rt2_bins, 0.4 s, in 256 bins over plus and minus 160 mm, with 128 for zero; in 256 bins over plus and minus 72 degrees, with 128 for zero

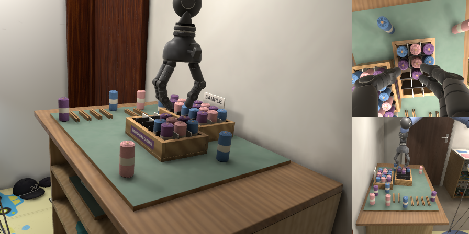R 729 -133 149, -1 -2 -100, -99 -12 1, 44, tips 0 -34 177, 15 33 178, -15 32 178. Base. Camera 479 -918 339, 29 92 -28, 96 -28 8

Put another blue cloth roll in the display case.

0 177 76 124 129 127 129 180 128 128 128 128 128 128 128 128 128 128 128 128
